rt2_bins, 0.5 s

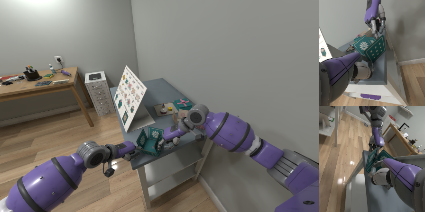R 456 -198 54, -5 -10 -99, 46 88 -11, 0, tips 32 78 95, 28 111 121, 5 40 64, -10 37 59. L 490 -4 2, -1 -11 -99, -55 83 -9, 0, tips 32 -78 94, 29 -110 121, 5 -40 64, -9 -37 59. Base. Camera 169 -29 544, 76 -27 -60, -34 -94 0

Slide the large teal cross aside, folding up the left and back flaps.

0 141 145 112 128 128 128 255 128 128 128 129 127 129 128 128 128 128 128 128 128 128 128 128 128 128 255 128 128 128 128 128 128 128 128 128 128 128 128 128 128 128
